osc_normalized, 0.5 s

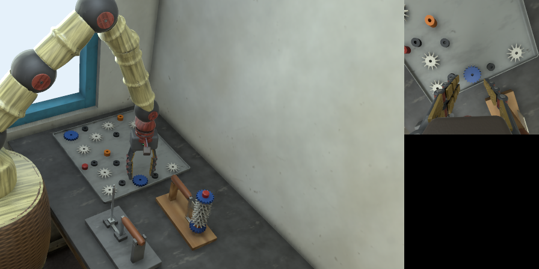R 549 -12 67, 1 -2 -100, 94 -35 2, 65. Base. Camera -174 -1085 1295, 53 58 -62, 81 -56 17

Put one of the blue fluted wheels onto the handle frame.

[-0.001, 0.034, -0.015, 0.012, 0.021, -0.012, 0.02, 0.000, 0.000, 0.000]
